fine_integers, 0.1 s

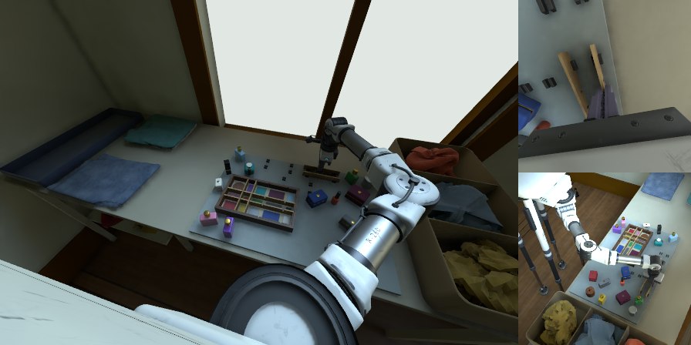R 867 -110 39, 0 0 -100, 100 -2 0, 3. Base. Camera 247 21 621, 65 18 -74, 26 -97 0
86684,-10996,3867,-22391,-22018,-47,304,0,0,0

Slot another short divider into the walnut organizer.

86688,-10985,4188,-22393,-22015,-46,0,3,-1,0
